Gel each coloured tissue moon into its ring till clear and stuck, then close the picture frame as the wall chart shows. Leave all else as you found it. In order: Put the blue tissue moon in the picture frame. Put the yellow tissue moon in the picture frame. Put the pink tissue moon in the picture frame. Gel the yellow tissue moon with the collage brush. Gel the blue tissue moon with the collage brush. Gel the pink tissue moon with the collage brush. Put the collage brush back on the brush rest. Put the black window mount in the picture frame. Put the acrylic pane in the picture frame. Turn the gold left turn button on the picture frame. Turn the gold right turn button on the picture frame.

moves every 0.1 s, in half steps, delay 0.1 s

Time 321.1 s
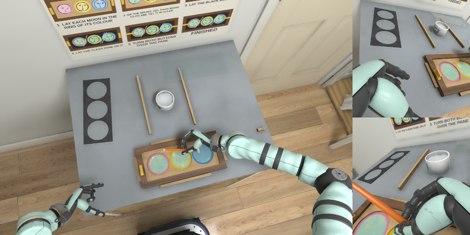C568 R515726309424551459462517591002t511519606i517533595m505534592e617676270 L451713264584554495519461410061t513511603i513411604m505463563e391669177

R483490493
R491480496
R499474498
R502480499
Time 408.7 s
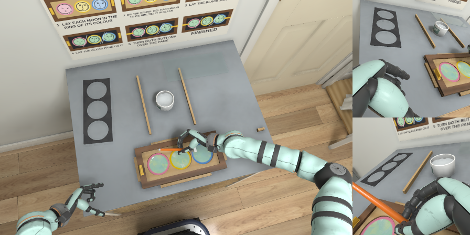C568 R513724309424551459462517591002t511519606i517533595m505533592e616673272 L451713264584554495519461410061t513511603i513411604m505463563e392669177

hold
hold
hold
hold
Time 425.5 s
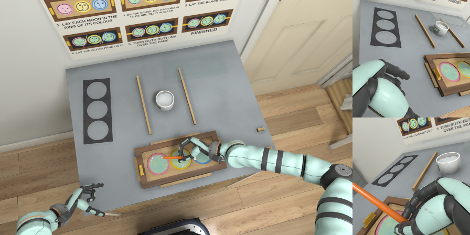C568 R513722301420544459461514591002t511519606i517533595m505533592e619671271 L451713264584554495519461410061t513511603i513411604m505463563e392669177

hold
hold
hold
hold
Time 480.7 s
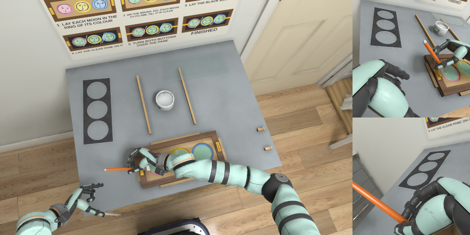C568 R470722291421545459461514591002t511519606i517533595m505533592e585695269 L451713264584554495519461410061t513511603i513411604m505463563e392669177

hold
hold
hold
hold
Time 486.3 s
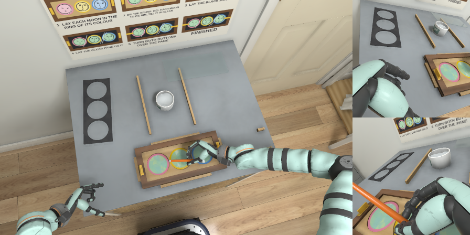C568 R519726299420545459461514591002t511519606i517533595m505533592e619663274 L451713264584554495519461410061t513511603i513411604m505463563e392669177

R470496499
R471496505
R476498510
R481494512
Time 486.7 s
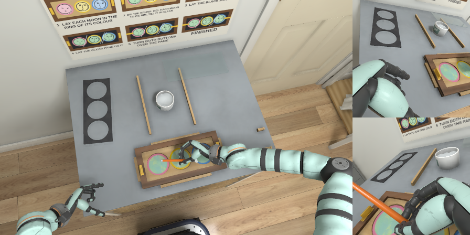C568 R513726300420545459461514591002t511519606i517533595m505533592e616667275 L451713264584554495519461410061t513511603i513411604m505463563e392669177

R487490509
R496482504
R502474499
R504480498
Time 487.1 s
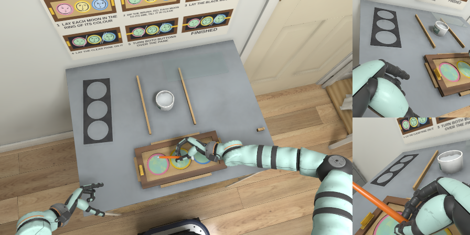C568 R511723302420545459461514591002t511519606i517533595m505533592e615666276 L451713264584554495519461410061t513511603i513411604m505463563e392669177

hold
hold
hold
hold
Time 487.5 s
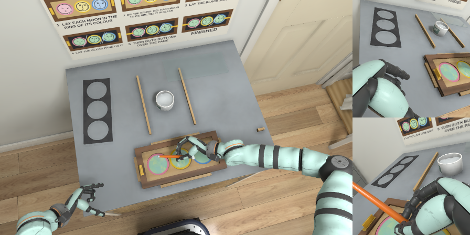C568 R511722302420545459461514591002t511519606i517533595m505533592e616666276 L451713264584554495519461410061t513511603i513411604m505463563e392669177

hold
hold
hold
hold
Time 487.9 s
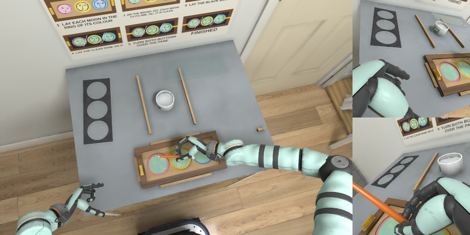C568 R511722302420545459461514591002t511519606i517533595m505533592e615666276 L451713264584554495519461410061t513511603i513411604m505463563e392669177

hold
hold
hold
hold
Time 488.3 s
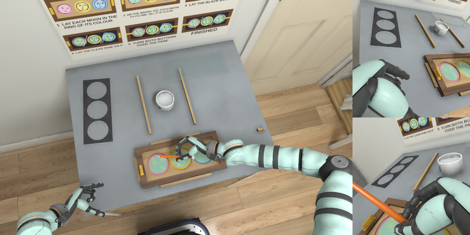C568 R511722302420545459461514591002t511519606i517533595m505533592e615666276 L451713264584554495519461410061t513511603i513411604m505463563e392669177

hold
hold
hold
hold
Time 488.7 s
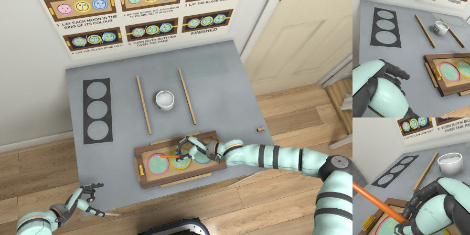C568 R511722302420545459461514591002t511519606i517533595m505533592e615666276 L451713264584554495519461410061t513511603i513411604m505463563e392669177

hold
hold
hold
hold
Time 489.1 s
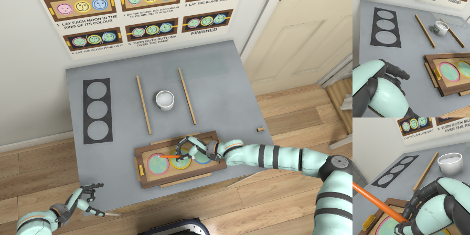C568 R511722302420545459461514591002t511519606i517533595m505533592e615666276 L451713264584554495519461410061t513511603i513411604m505463563e392669177

hold
hold
hold
hold
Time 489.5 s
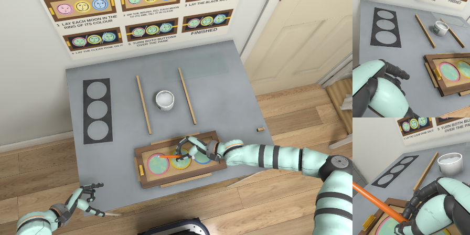C568 R511722302420545459461514591002t511519606i517533595m505533592e615666276 L451713264584554495519461410061t513511603i513411604m505463563e392669177

hold
hold
hold
hold
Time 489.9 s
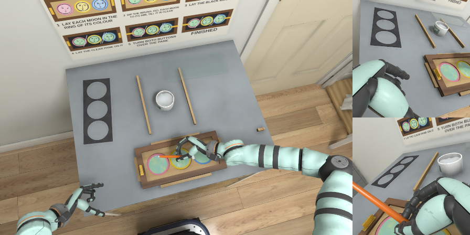C568 R511722302420545459461514591002t511519606i517533595m505533592e615666276 L451713264584554495519461410061t513511603i513411604m505463563e392669177

hold
hold
hold
hold
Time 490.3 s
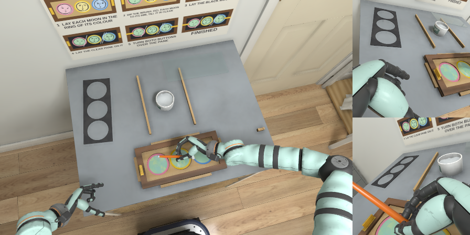C568 R511722302420545459461514591002t511519606i517533595m505533592e615666276 L451713264584554495519461410061t513511603i513411604m505463563e392669177

hold
hold
hold
hold
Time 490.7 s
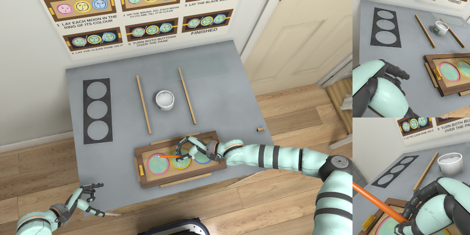C568 R511722302420545459461514591002t511519606i517533595m505533592e615666276 L451713264584554495519461410061t513511603i513411604m505463563e392669177

hold
hold
hold
hold
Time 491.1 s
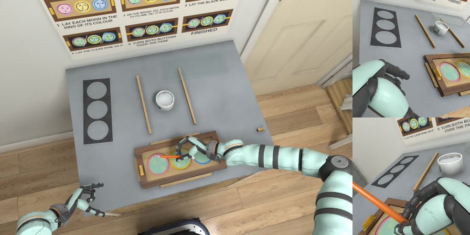C568 R511722302420545459461514591002t511519606i517533595m505533592e615666276 L451713264584554495519461410061t513511603i513411604m505463563e392669177

hold
hold
hold
hold
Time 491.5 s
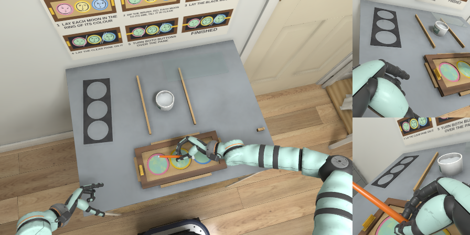C568 R511722302420545459461514591002t511519606i517533595m505533592e615666276 L451713264584554495519461410061t513511603i513411604m505463563e392669177

hold
hold
hold
hold
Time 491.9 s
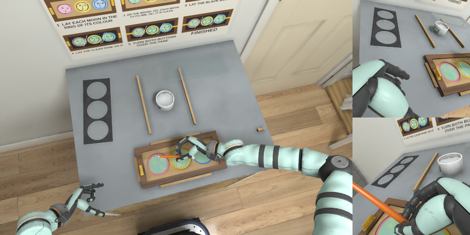C568 R511722302420545459461514591002t511519606i517533595m505533592e615666276 L451713264584554495519461410061t513511603i513411604m505463563e392669177

hold
hold
hold
hold
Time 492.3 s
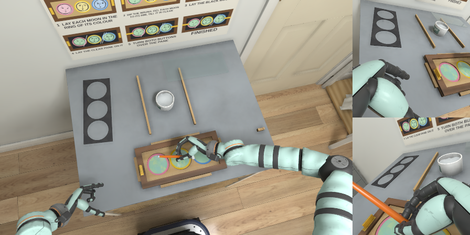C568 R511722302420545459461514591002t511519606i517533595m505533592e615666276 L451713264584554495519461410061t513511603i513411604m505463563e392669177

hold
hold
hold
R507500519
